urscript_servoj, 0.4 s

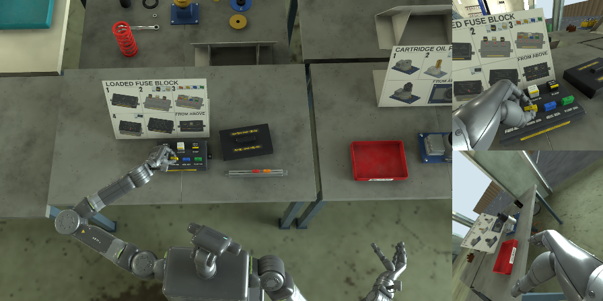R joints 144 146 -72 115 -94 76 -100, 174 -648 187, 95 20 -24, 12 -95 -30, 96, tips 15 -12 123, 21 106 124, 4 106 125, -13 107 122, -28 104 102. L joints 96 69 -81 124 64 -54 79, 503 188 76, 12 -49 -86, -99 -11 -8, 0, tips 17 -37 124, 19 -55 126, 6 -45 63, -10 -43 56, -22 -41 51. Torso joints 191. Base. Camera -64 -101 1783, 34 4 -94, 6 -100 -2
servoj([2.5168, 2.5548, -1.2651, 2.0095, -1.6390, 1.3350, -1.7417]) # right
rq_move(0) # right
set_thumb([0.015, -0.012, 0.123]) # right
set_index([0.021, 0.106, 0.124]) # right
set_middle([0.004, 0.106, 0.125]) # right
set_ring([-0.013, 0.107, 0.122]) # right
set_little([-0.028, 0.104, 0.102]) # right
servoj([1.6684, 1.2022, -1.4148, 2.1679, 1.1128, -0.9380, 1.3871]) # left
rq_move(255) # left
set_thumb([0.017, -0.037, 0.124]) # left
set_index([0.019, -0.055, 0.126]) # left
set_middle([0.006, -0.045, 0.063]) # left
set_ring([-0.010, -0.043, 0.056]) # left
set_little([-0.022, -0.041, 0.051]) # left
set_torso([0.191])
set_base([0.000, 0.000, 0.0000])

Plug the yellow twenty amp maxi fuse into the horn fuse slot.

servoj([2.5165, 2.5550, -1.2622, 2.0085, -1.6368, 1.3362, -1.7427]) # right
servoj([1.6857, 1.1950, -1.4017, 2.1665, 1.1403, -0.9675, 1.3800]) # left
set_thumb([0.019, -0.052, 0.120]) # left
set_index([0.019, -0.039, 0.119]) # left
set_ring([-0.010, -0.044, 0.055]) # left
set_little([-0.021, -0.041, 0.051]) # left
